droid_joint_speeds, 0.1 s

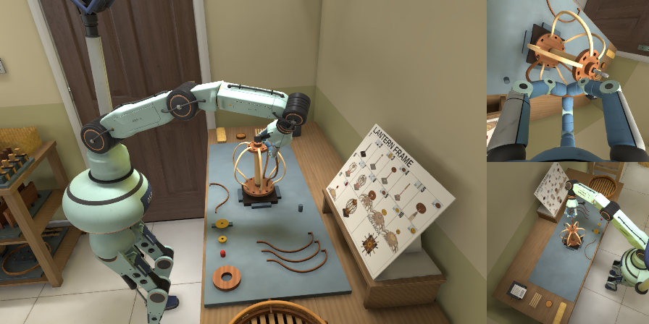R joints 20 57 35 30 108 -102, 585 -93 292, -23 57 -79, 17 82 54, 4, tips 0 -9 131, 7 2 130, -13 7 132. Torso joints 307. Base. Camera 430 -1101 851, 5 85 -52, 100 -8 -5

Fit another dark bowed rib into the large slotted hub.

[-0.05, 0.17, -0.21, -0.08, 0.06, 0.00, 1.00, 0.000, 0.000, 0.000, 0.000, 0.000, 0.000, 0.000, 0.000, 0.000, 0.000, 0.000, 0.000, 0.00]
